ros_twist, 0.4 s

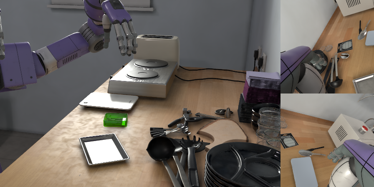R 459 71 1255, 0 0 -100, 100 0 0, 96, tips 15 -12 123, 21 106 124, 4 106 125, -13 107 122. L 367 417 1211, 0 0 -100, -100 0 0, 96, tips 15 12 123, 21 -106 124, 4 -106 125, -13 -107 122. Camera 1218 -45 1394, -80 52 -32, 54 84 2

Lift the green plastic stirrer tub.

right_twist: {linear: {x: 0.000, y: 0.000, z: 0.012}, angular: {x: 0.00, y: 0.00, z: 0.00}}
right_gripper: {position: 0.096}
right_thumb: {thumb_x: 0.000, thumb_y: 0.000, thumb_z: 0.000}
right_index: {index_x: 0.000, index_y: 0.000, index_z: 0.000}
right_middle: {middle_x: 0.000, middle_y: 0.000, middle_z: 0.000}
right_ring: {ring_x: 0.000, ring_y: 0.000, ring_z: 0.000}
left_twist: {linear: {x: 0.000, y: 0.000, z: -0.002}, angular: {x: 0.00, y: 0.00, z: 0.00}}
left_gripper: {position: 0.096}
left_thumb: {thumb_x: 0.000, thumb_y: 0.000, thumb_z: 0.000}
left_index: {index_x: 0.000, index_y: 0.000, index_z: 0.000}
left_middle: {middle_x: 0.000, middle_y: 0.000, middle_z: 0.000}
left_ring: {ring_x: 0.000, ring_y: 0.000, ring_z: 0.000}
